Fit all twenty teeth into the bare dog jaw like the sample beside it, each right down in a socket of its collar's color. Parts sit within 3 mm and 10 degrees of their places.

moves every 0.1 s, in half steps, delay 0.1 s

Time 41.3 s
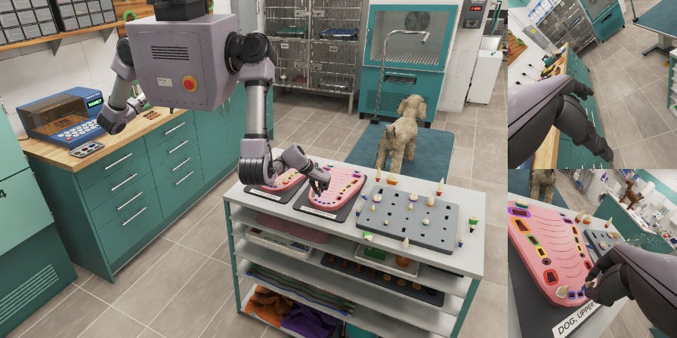C531 R556708545504600502599496512000t513536624i521556625m505545562r488543556l472540551e494634472 L397655667500600500463500407096t515512623i526395624m505394625r484394622l460398603e350632576

R494518502
hold
hold
hold
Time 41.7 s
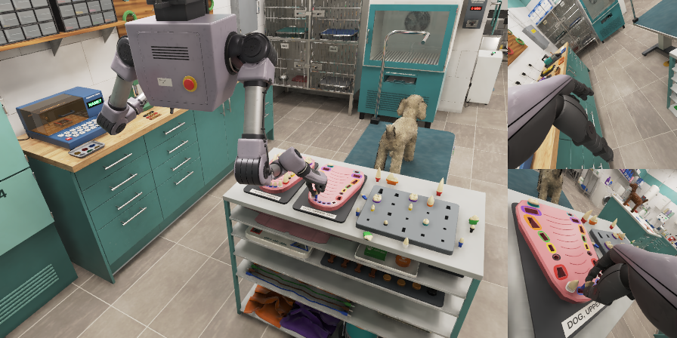C531 R554711545504600503599496515001t516535625i521557626m505545562r488543556l472540551e491635474 L397655667500600500463500407096t515512623i526395624m505394625r484394622l460398603e350632576

hold
hold
Rt503517494
hold
hold
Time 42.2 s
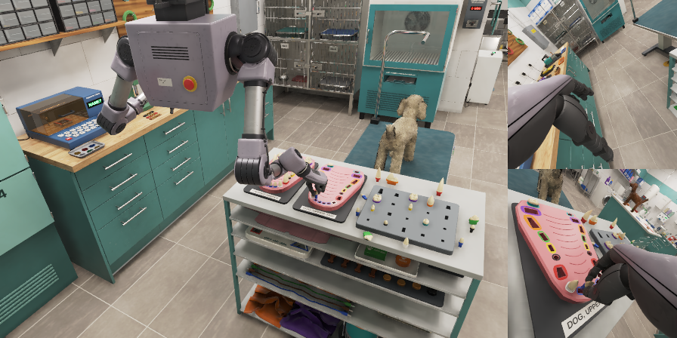C531 R554711545504600503599496515001t516535625i521557626m505545562r488543556l472540551e491635474 L397655667500600500463500407096t515512623i526395624m505394625r484394622l460398603e350632576

R502504499500498503500
R502508499499496506500
R502512499498496504500
R500516500
